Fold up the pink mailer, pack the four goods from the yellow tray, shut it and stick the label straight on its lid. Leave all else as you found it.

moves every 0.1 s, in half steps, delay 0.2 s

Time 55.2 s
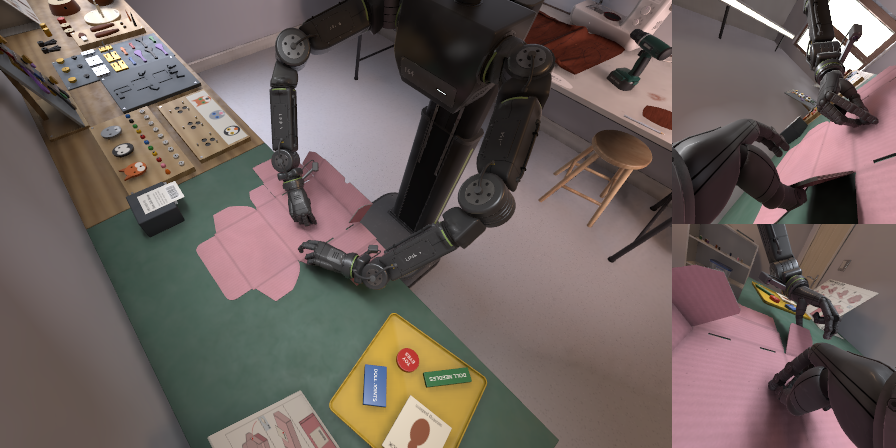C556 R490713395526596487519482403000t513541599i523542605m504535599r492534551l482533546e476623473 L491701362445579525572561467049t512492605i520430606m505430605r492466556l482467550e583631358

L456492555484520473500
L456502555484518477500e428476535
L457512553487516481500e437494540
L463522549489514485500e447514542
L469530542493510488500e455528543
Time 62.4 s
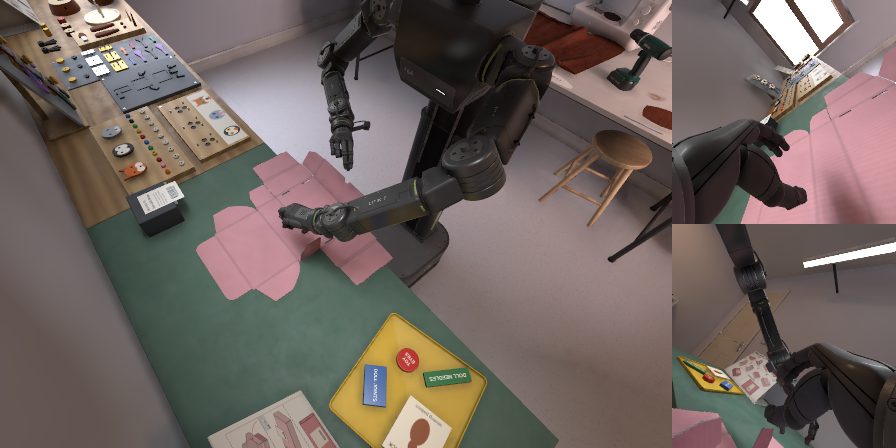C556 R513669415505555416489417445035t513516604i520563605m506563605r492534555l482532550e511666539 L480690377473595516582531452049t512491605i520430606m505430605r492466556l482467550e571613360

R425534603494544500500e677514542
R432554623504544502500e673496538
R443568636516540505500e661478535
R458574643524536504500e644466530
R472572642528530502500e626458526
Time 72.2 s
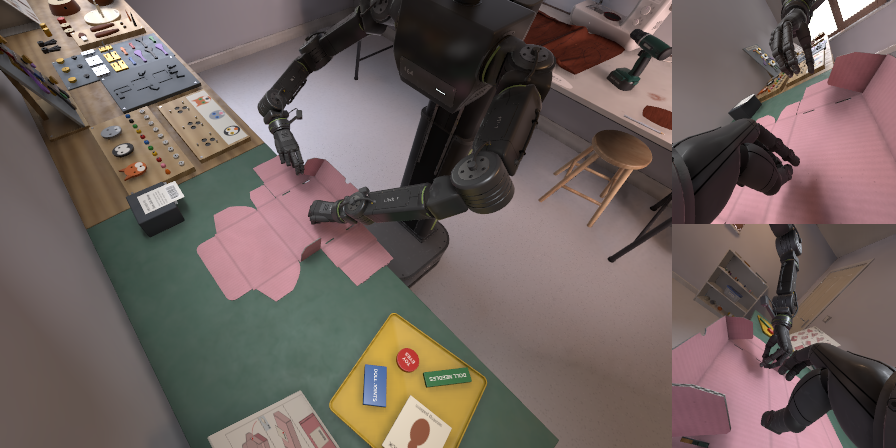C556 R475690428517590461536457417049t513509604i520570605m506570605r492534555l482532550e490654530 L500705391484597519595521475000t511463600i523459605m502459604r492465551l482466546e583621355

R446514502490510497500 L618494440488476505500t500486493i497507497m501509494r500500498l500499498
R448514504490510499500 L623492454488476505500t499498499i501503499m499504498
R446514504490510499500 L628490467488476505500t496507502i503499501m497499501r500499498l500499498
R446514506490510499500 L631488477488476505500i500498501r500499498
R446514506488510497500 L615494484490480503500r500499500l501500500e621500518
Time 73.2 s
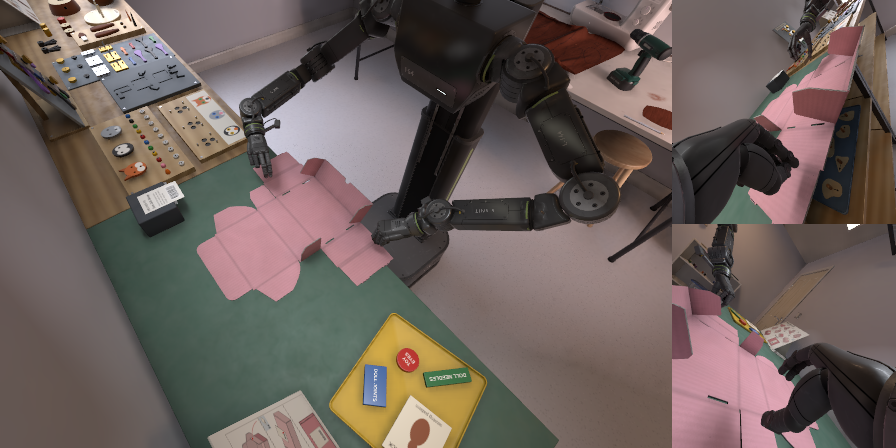C556 R452696429515582444521442421049t513509604i520570605m506570605r492534555l482532550e490659520 L540707376475597501597525499000t512460598i521460605m503460604r492465550l482466545e631627354

R449512509486512499500 L502528502
R451514511486514499500 L502522502
R458522505486512497500 L502516502
R476538496484508497500 L502510502t497504502
R495546480486504497500
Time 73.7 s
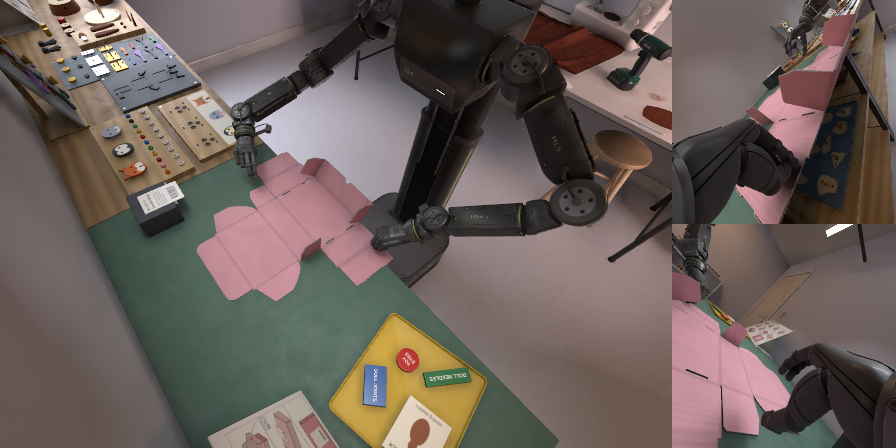C556 R441699430512575435513434426049t513509604i520570605m506570605r492534555l482532550e489659512 L541713376475597501597525499000t512460598i521460605m503461603r492465550l482466546e630631355

R514544465488502499500 L502506502500500498500
R523532454
R527516450
R525506456 L502504502500500500500
hold
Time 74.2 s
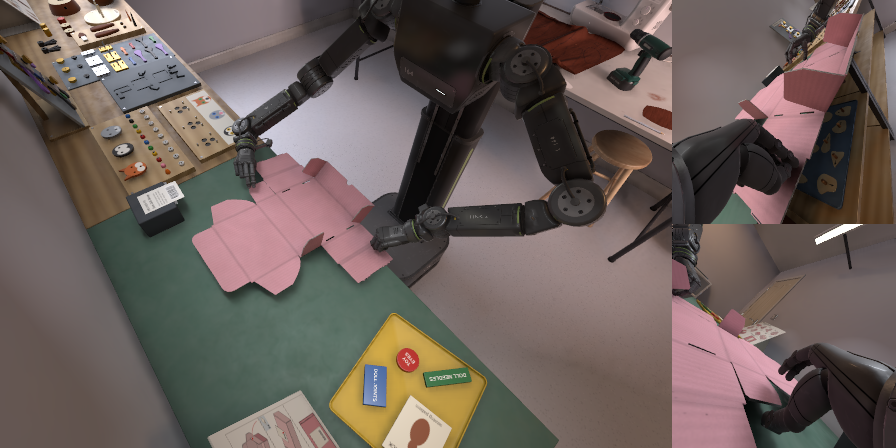C556 R442707424512569429511428431049t513509604i520570605m506570605r492534555l482532550e489660501 L541714376476597500597524499000t512460599i522459605m503460603r492465550l482466546e630631355

Lm500500501
R504500498
hold
Rt500501500
L502502500
Rt501501500 L502496500
L502488500
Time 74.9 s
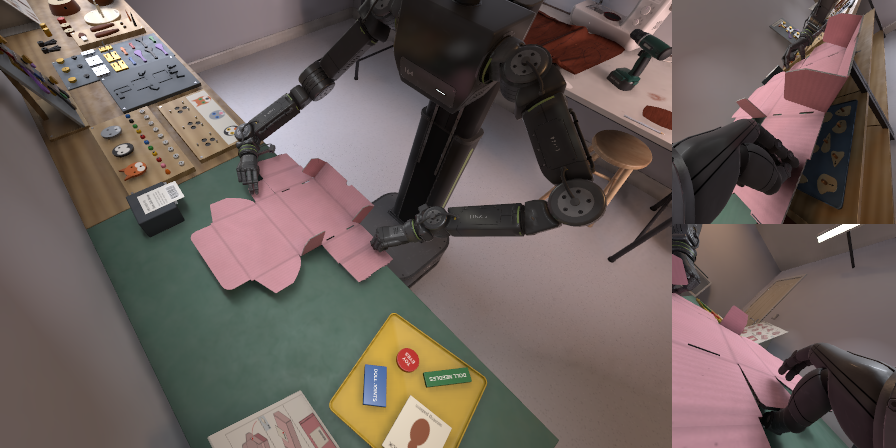C556 R444707420511570429511428431049t512508604i520570605m506570605r492534555l482532550e491661499 L541714376475597500597525498000t512460599i522459605m503461603r492465550l482466546e630631355

Rt501501500 L500470500
L498454502
L486444505500504502500
Rt500501500 L468442508500508506500
L435454512499516510500i499500500
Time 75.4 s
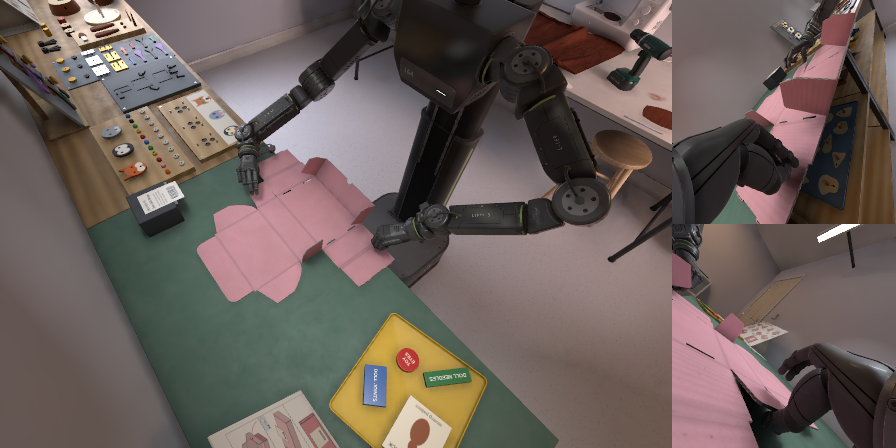C556 R444707419511570429511428431049t513509604i520570605m506570605r492534555l482532550e491661499 L540709376476597500597524499000t512460599i522459605m503461604r492465550l482466546e630627354

L405468518499524514500
L382478528499530516500
L374482541499534516500
L378486556497536514500m501500500
L385490572497538514500
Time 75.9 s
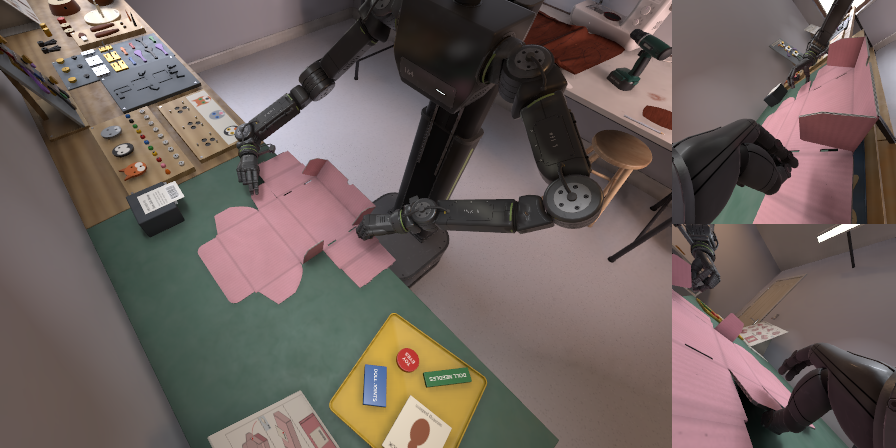C556 R444707419511570429511428431049t513509604i520570605m506570605r492534555l482532550e491661499 L523701379468595504593532484000t512460599i521459605m503461604r492465550l482466546e616628351

L393496583497538512500
L398502593499538512500
L402506599499538512500
L407508601497540512500
L409510602497540510500i500501500
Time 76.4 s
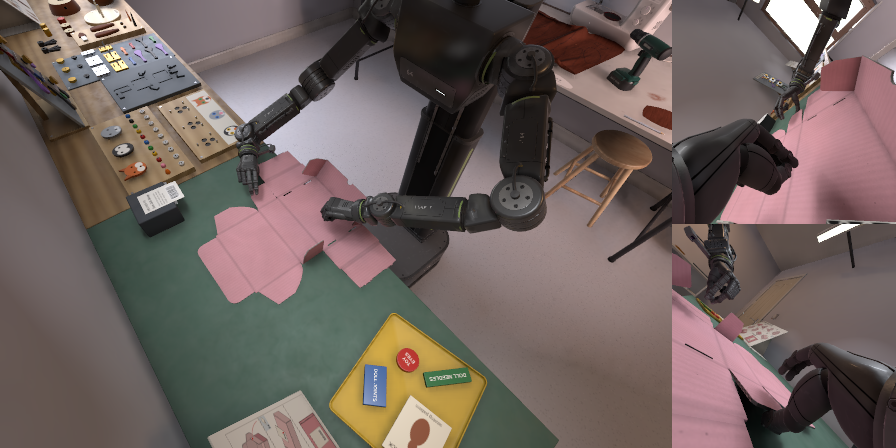C556 R444707420511570429511428431049t513509604i520570605m506570605r492534555l482532550e491661499 L499700395462592512582540459000t512460599i521459605m504460604r492465550l482466546e591632355

L413514600495540510500
Rt499501500 L431526581497532510500e419540570
L456540555497522508500t496504501e450548562
L480548527e477552550
L495550510i500499500e491548539
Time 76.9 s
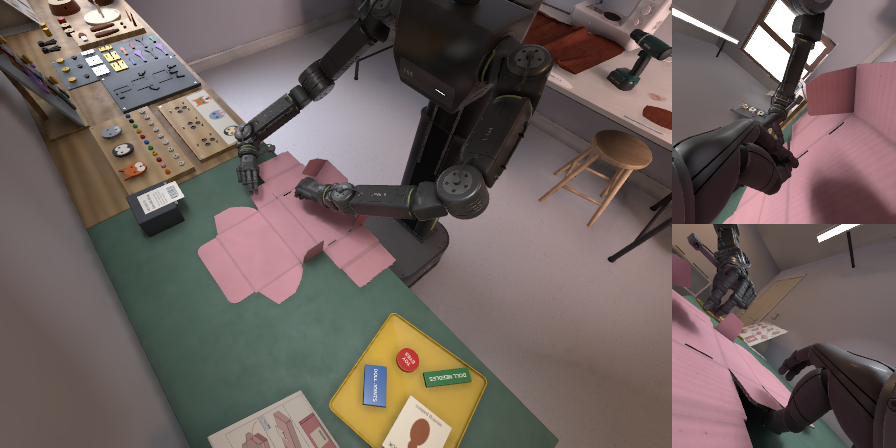C556 R444707420511570429511428431048t513509604i520570605m506570605r492534555l482532550e491661499 L481704415460589521565544438000t512460599i521460605m504460604r492465550l482466546e571639368

R504496500 L500546502e498540532
L502540502i501499500e498534526
L502526502e499522518
Rt501500501 Le499512510
hold
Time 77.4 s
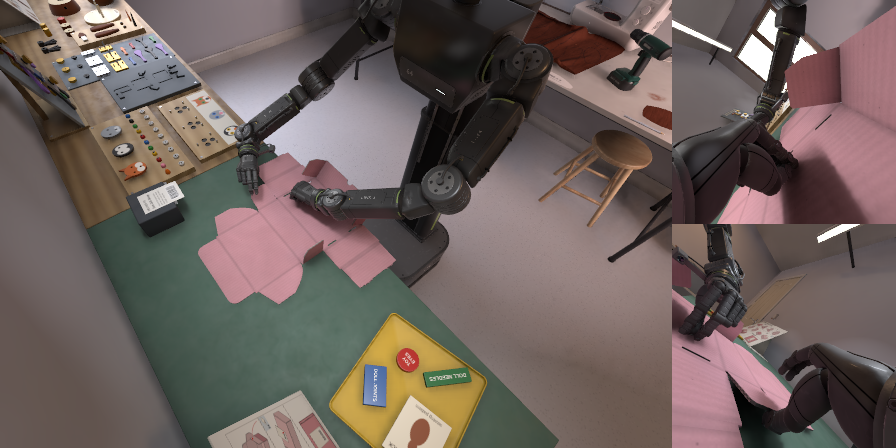C556 R444707420511570429511428431048t512509604i520570605m506570605r492534555l482532550e491661499 L478713417459589522562544436000t512461599i521460605m504461604r492465550l482466546e570646374

hold
Lt495504501i501498501
Rt501502500
R505492492504498500500
R514478473516496503500t502502499
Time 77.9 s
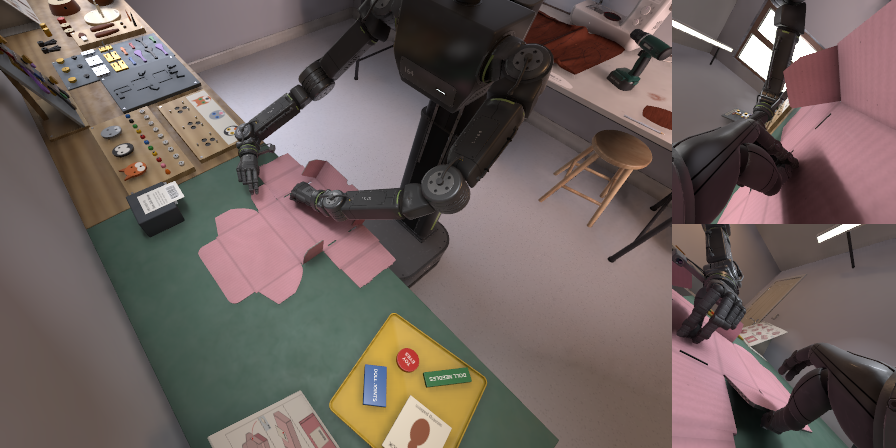C556 R444707420511570429511428431050t512508605i520570605m506570605r492534555l482532550e491661498 L478713417459589522562545436000t512461599i521460605m504461604r492465550l482466546e570646374

R525462458526490504500
R535450450532482506500
R543452447533476508500t501502500e478478497
R546462443535474510500t501502500e474472478 Lt495504500
R550476440535476512500e477472461
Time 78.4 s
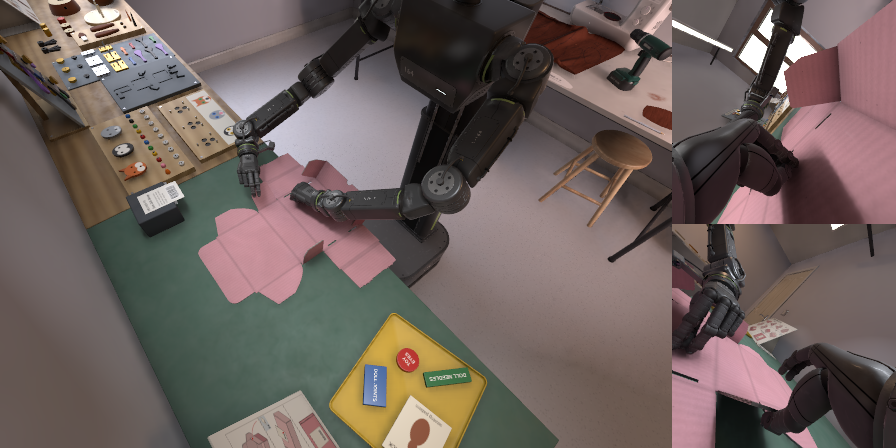C556 R448702413514580441518439422049t513508604i520570605m506570605r492534555l482532550e488659501 L479713417459589522562545436000t512461599i521459605m504461604r492465550l482466546e570646374

R552492438533478512500 Lt495504501
R552508440527480510500
R548520445521484509500t500503500
R539530453515488507500
R532536464508492503500
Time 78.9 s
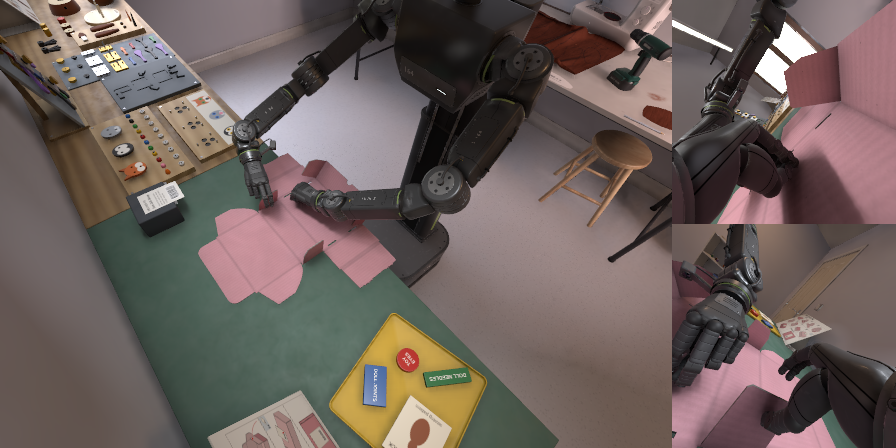C556 R459700402515592463536460415049t513508604i520570605m506570605r492534555l482532550e486654492 L479713417459589522562545436000t512462599i522459605m504461603r492465550l482466546e570646374

R524540474
R517540481 Li501500500
R511534487 Li500501500
R506522494
R500500502
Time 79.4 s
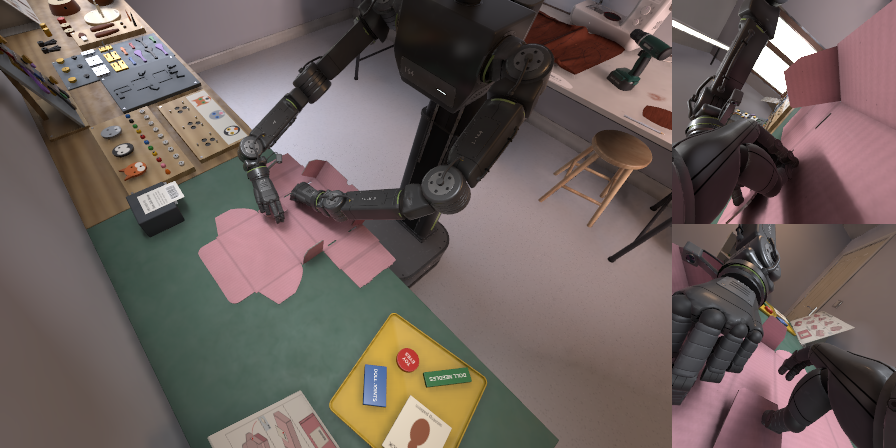C556 R464707395515594469540465415047t513510604i520570605m506570605r492534555l482532550e488654485 L479713417459589522562545436000t512462599i522459605m504461603r492465550l482466546e570646374

R495480510t500500501
R489456517500502500500
R486432523502506500500
R488420525504510502500t500499500 Li499501500
R492416525504516502500t500499500
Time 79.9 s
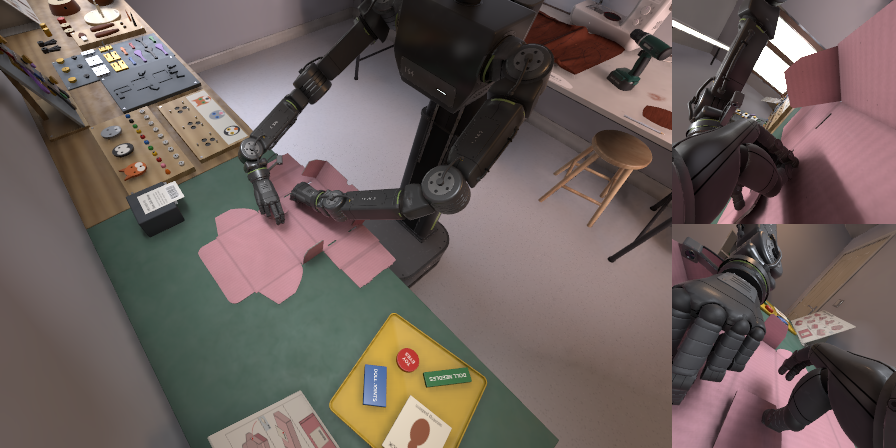C556 R464706395515594469540466415047t513510605i520570605m506570605r492534555l482532550e487654485 L479713417459588522562545436000t512462599i522459605m504461603r492465550l482466546e570646374

R495428518504516502500
R499454512
hold
R500494502
R500498500
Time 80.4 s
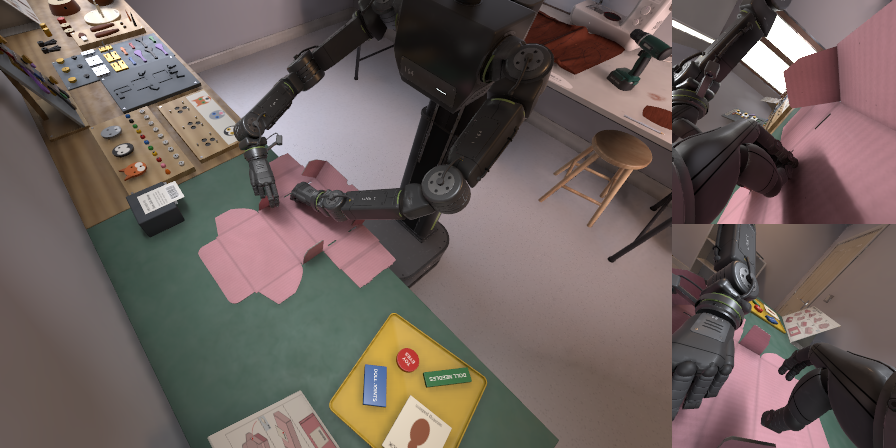C556 R462690400510595471532469411048t513509605i520570605m506570605r492534555l482532550e482650498 L479713417459589522562545436000t512462599i521459605m504461603r492465550l482466546e570646374

hold
hold
hold
R498500502
hold
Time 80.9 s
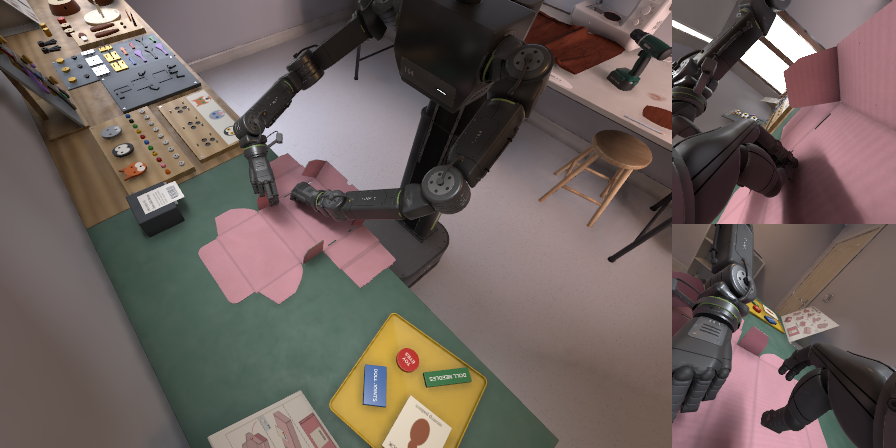C556 R462690400511595471532469411048t513509605i520570605m506570605r492534555l482532550e482650497 L479713417459589522562545436000t512462599i521459605m504461603r492465550l482466546e570646374

hold
hold
R506496532489506491500
R512492563479512479500
R520488589470516472500
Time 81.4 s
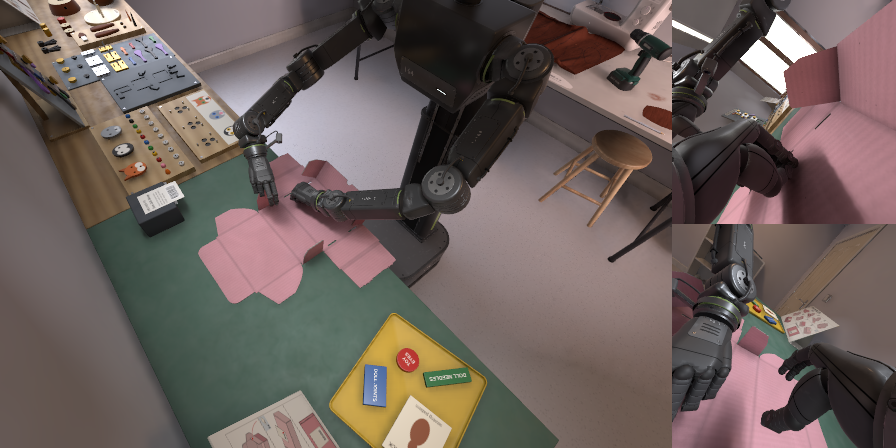C556 R462690400511595470532469411048t513509605i520570605m506570605r492534555l482532550e482650497 L479713417459589522562545436000t512462599i521459605m504461603r492465550l482466546e570646374

R525484601468518468500
R527482604466520468500
R531482606466520468500e564532618
R533480606468522468500e574528613
R535480608468522468500
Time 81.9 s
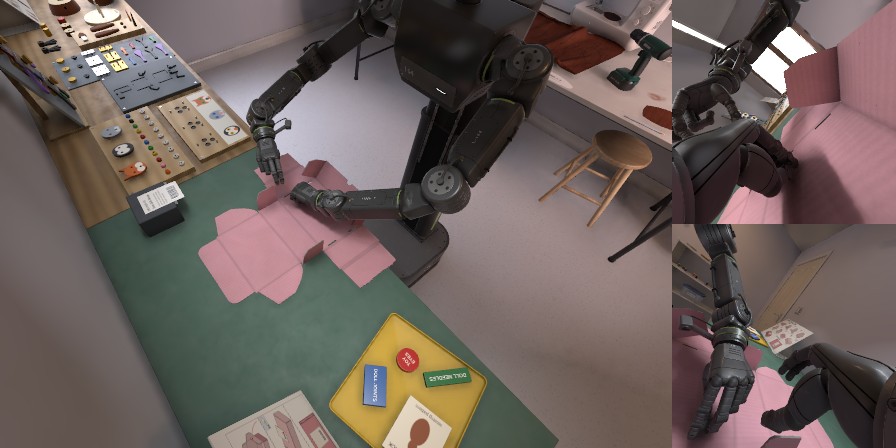C556 R467686420524581447510444418048t513509605i520570605m506570605r492534555l482532550e490657524 L479713417459589522562545436000t512462599i521459605m504461603r492465550l482466546e570646374

R537484610470524468500
R539492610470524468500
R543508603472528470500
R545528595474530470500
R548556585478532469500e639534533
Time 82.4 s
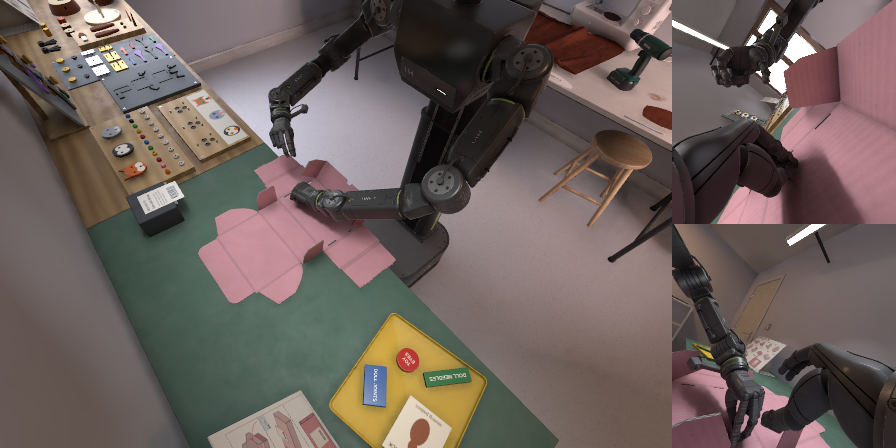C556 R475683442529561427483428433048t513509605i520570605m506570605r492534555l482532550e510661545 L479713417459589522562545436000t512462599i521459605m504461603r492465550l482466546e570646374

R549580575480534471500 Lm499499500
R550598565484538471500
R552606557486540471500
R552606551488540473500
R549606547488540473500
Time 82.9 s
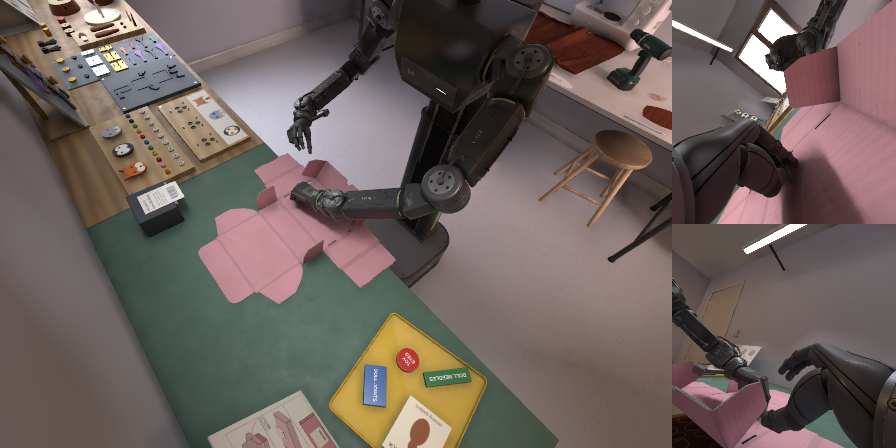C556 R484698457520545413453427451048t513509605i520570605m506570605r492534555l482532550e538669548 L479713417459589522562545436000t512462599i521459605m503461603r492465550l482466546e570646374

R539604537490542475500
R528600526490542475500
R506592506492540476500e534524442
R487578485493536478500e502524446
R474556470493526484500e479522455
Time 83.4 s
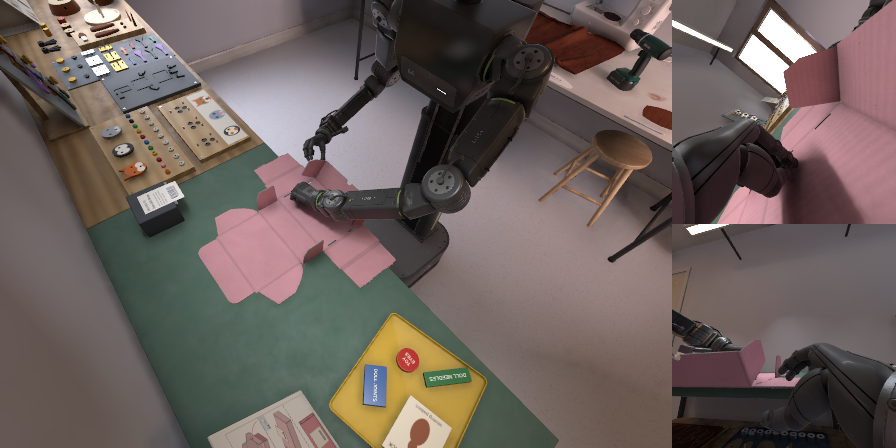C556 R491719464500535406428435475048t513509605i520570605m506570605r492534555l482532550e555674537 L479713417459589522562545436000t512462599i521459605m503461603r492465550l482466546e570646374

R465534460495518490500e469518464
R465514456496510494500 Li500501500
R467502458498506496500
R476480472502500500500
R485462487508496503500 Lm501499500
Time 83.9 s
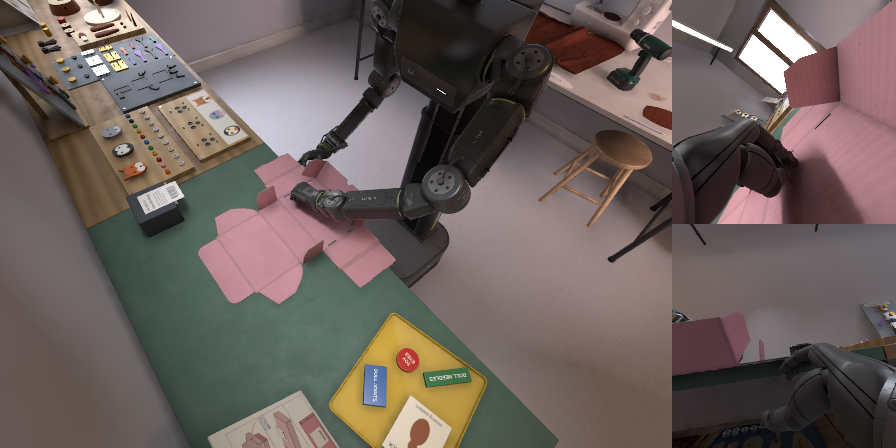C556 R484726456490531406421440488048t513509605i520570605m506570605r492534555l482532550e550678529 L479713417459589522562545436000t512462599i521459605m503461603r492465550l482466546e570646374

R492450499517488511500 Li499502499
R494446502523480516500
R496448500528476522500
R500450496528474526500
R505448488530474530500i500502500
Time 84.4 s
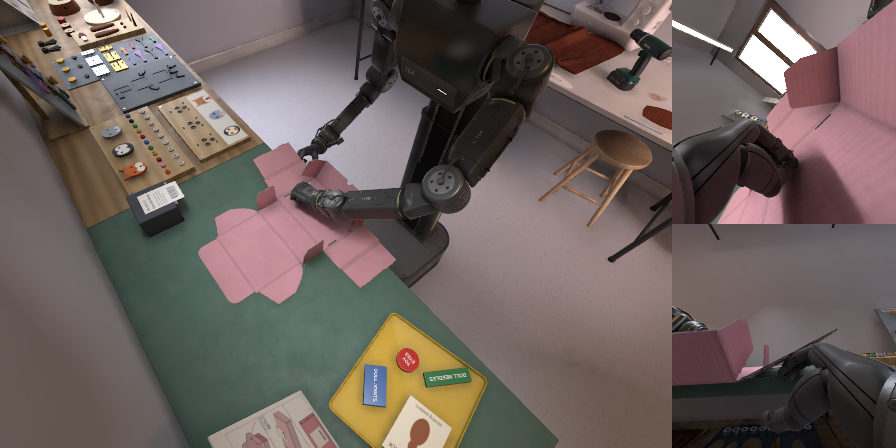C556 R482718454495540409426437477048t513509605i520569605m506570605r492534555l482532550e549676535 L479713417459588522562545436000t512462599i521459605m504461603r492465550l482466546e570646374

R513448479530476530500 L502514500
R522452468528480530500i500502500
R529460462524484526500
R535472456518486523500i501503500
R533482460513490517500
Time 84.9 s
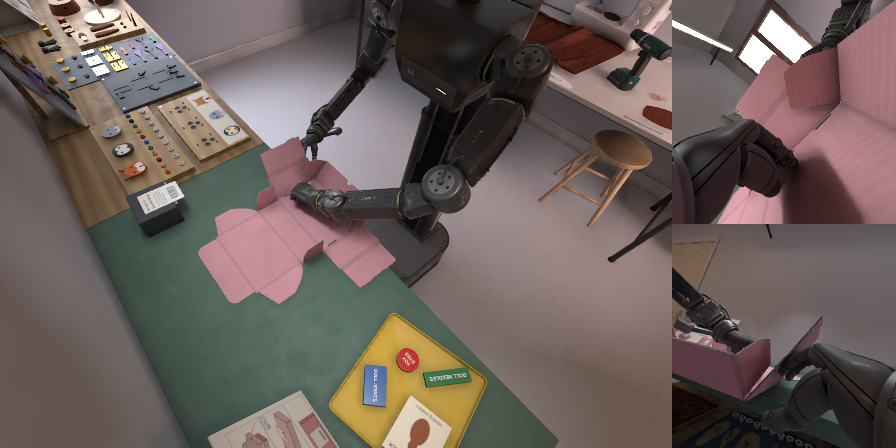C556 R484709451499558419446431451048t513509605i519569605m506570605r492534555l482532550e540669547 L479713417459589522562545436000t512462599i521459605m504461603r492465550l482466546e570646374

R515492485i502503500
R493498518
R493500547500498502500
R502498564502498502500
R512486565506492504500
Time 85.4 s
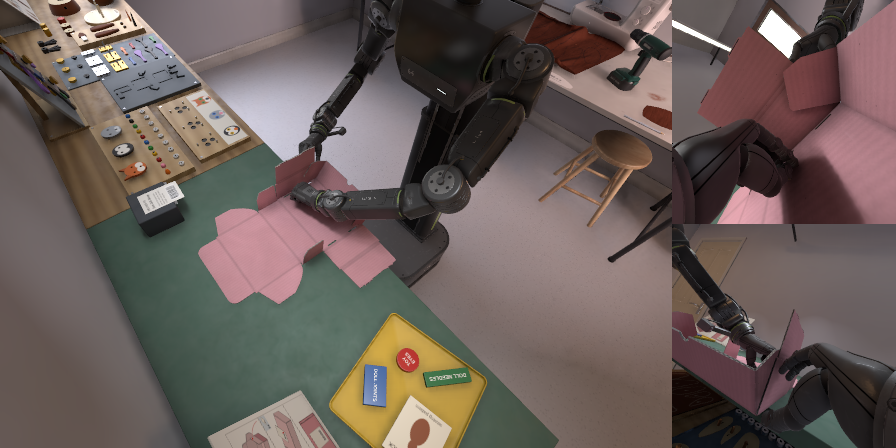C556 R488706448497564423455430444049t513509605i520571605m506570605r492534555l482532550e537667550 L479713417459588522562545436000t512462599i521459605m504461603r492465550l482466546e570646374

R514474559511486507500
R509464543517478511500i501499500
R500458528521472513500i500499500
R493456517523470514500i499498500
R491456511525468514500i499499500
